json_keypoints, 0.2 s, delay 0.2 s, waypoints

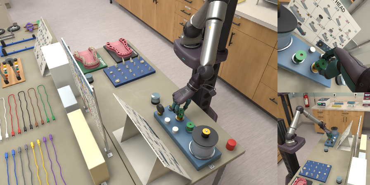R 371 442 104, 5 -5 -100, 99 10 5, 21, tips 16 27 124, 24 65 125, 6 62 125, -10 43 56, -22 42 51. Base. Camera 793 1080 923, -23 -70 -67, -94 35 -5
{"arm": {"points": [364.1, 447.5, 223.7, 350.0, 439.9, 103.0, 391.2, 444.1, 105.0], "thumb": [16.0, 26.7, 123.9], "index": [24.0, 64.6, 125.2], "middle": [5.8, 61.7, 124.8], "ring": [-10.1, 43.0, 55.9], "little": [-22.0, 42.0, 50.8]}, "base": [0.0, 0.0, 0.000]}

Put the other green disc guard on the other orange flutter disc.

{"arm": {"points": [364.2, 447.4, 212.8, 357.2, 440.4, 92.5, 384.1, 443.0, 93.8], "thumb": [17.0, 34.3, 122.2], "index": [23.2, 60.0, 124.1], "middle": [5.9, 60.0, 124.3], "ring": [-10.4, 42.4, 56.2], "little": [-21.6, 42.0, 50.7]}, "base": [0.0, 0.1, 0.000]}
